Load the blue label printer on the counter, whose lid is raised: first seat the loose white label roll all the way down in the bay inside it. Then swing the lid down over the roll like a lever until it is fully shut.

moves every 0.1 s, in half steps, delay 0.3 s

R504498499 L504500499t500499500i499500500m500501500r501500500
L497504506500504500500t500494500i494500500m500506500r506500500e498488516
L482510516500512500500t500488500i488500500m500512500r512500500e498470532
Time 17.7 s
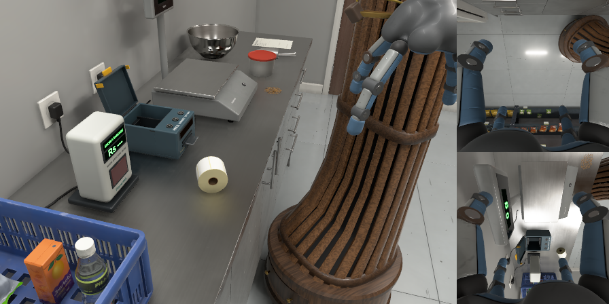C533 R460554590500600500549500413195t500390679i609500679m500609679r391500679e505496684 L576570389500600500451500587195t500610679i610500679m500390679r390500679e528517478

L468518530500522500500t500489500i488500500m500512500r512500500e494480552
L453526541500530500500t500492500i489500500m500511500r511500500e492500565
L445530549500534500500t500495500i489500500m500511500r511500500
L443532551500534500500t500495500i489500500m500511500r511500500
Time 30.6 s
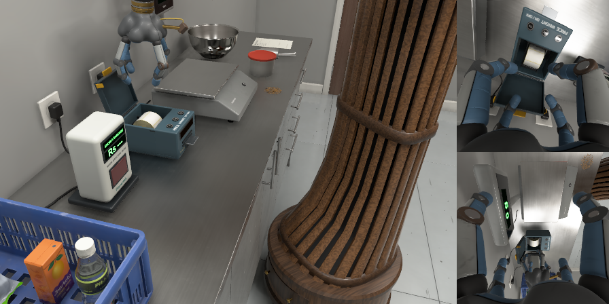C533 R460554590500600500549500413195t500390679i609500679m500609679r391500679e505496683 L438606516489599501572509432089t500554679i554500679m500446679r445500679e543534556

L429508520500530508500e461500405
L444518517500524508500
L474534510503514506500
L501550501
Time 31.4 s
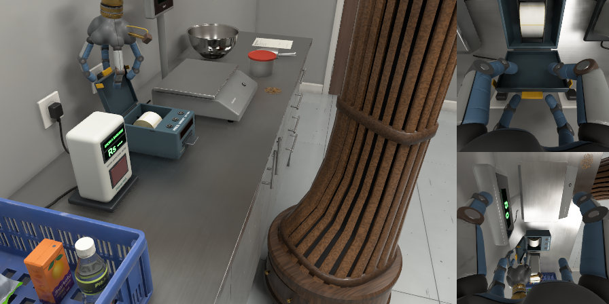C533 R460554590500600500549500413195t500390679i609500679m500609679r391500679e505496683 L417614522484599505547512413089t500554679i554500679m500446679r445500679e533537534

L560478482497500494500
L574480477497500491500
L581490476496500490500
L584502476495500489500
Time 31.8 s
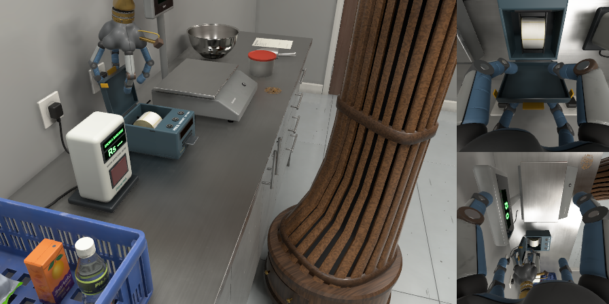C533 R460554590500600500549500413195t500390679i609500679m500609679r391500679e505496683 L427613519485599505547511413089t500554679i554500679m500445679r445500679e538537548

L581518476496498487500e522514529
L577532477496498487500e518518522
L571546480496500487500e517532515
L563556482496500487500e511538506
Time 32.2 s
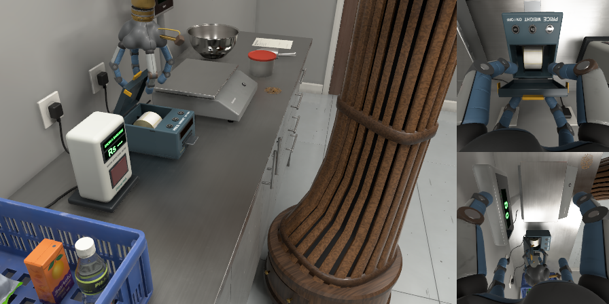C533 R460554590500600500549500413195t500390679i609500679m500609679r391500679e505496683 L445614514492600503548506413089t500554679i554500679m500445679r445500679e545539559

L546554484496500490500e507534499
L531546490497500491500e502524493
L519536496e498520489
L511530498500500497500e498520489
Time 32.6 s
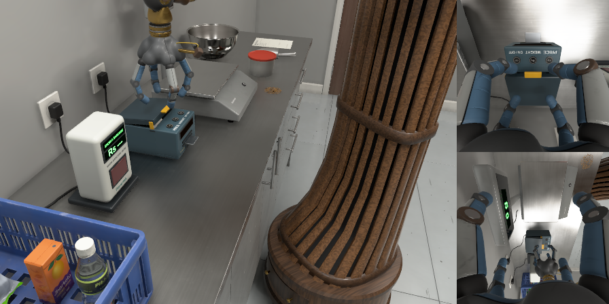C533 R460554590500600500549500413195t500390679i609500679m500609679r391500679e505496683 L458625510499600500549500413089t500554679i554500679m500445679r445500679e549546563

L510526496e498518489
L510528496499500496500e496516487
L507522499r500499501
hold
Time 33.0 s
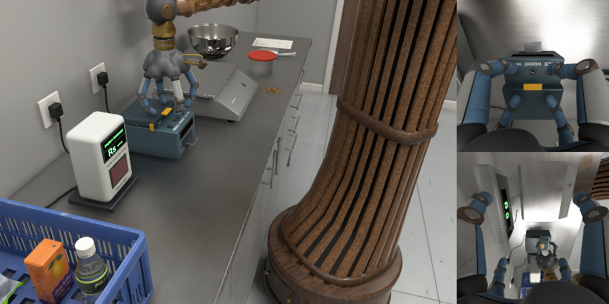C533 R460554590500600500549500413195t500390679i609500679m500609679r391500679e505496683 L461632510502600500549499413089t500554679i554500679m500445678r445500678e550550562

Lm500499502
hold
L507516499
L507500499r499498502
